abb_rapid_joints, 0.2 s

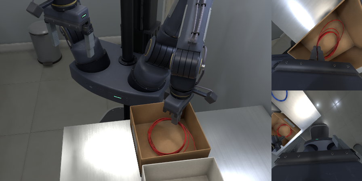R joints -57 30 -13 63 -8 101 44, 374 46 304, 0 0 -100, 0 -100 0, 110. L joints 22 -5 1 121 -22 58 72, 300 354 77, 0 0 -100, 99 -15 0, 3. Torso joints 452. Camera 826 470 698, -65 -32 -69, -45 89 1
T_ROB_R: MoveAbsJ [-56.6,30.3,-12.7,63.1,-7.8,101.5,44.2], vmax, fine, tool0;
T_ROB_R: g_MoveTo 110.0;
T_ROB_L: MoveAbsJ [21.6,-4.5,1.2,120.6,-22.1,58.3,71.7], vmax, fine, tool0;
T_ROB_L: g_MoveTo 3.0;
Set_torso [452.4];

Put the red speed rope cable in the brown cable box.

T_ROB_L: MoveAbsJ [22.5,-1.6,0.2,123.2,-23.6,52.6,72.5], vmax, fine, tool0;
T_ROB_L: g_MoveTo 0.0;
